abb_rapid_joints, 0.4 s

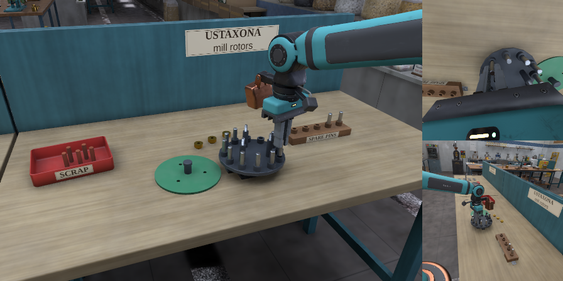R joints 16 -10 116 0 74 0, 524 -133 899, 0 0 -100, 28 96 0, 10. Base. Camera 225 545 1294, 53 -70 -48, -79 -61 0
MoveAbsJ [16.1,-10.1,116.3,0.0,73.6,0.0], vmax, fine, tool0;
g_MoveTo 10.4;
Set_base [0.0,0.0,0.0];

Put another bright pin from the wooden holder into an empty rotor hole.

MoveAbsJ [16.1,-9.7,117.6,0.0,71.8,-0.1], vmax, fine, tool0;
g_MoveTo 0.4;
Set_base [-0.1,-0.1,0.0];
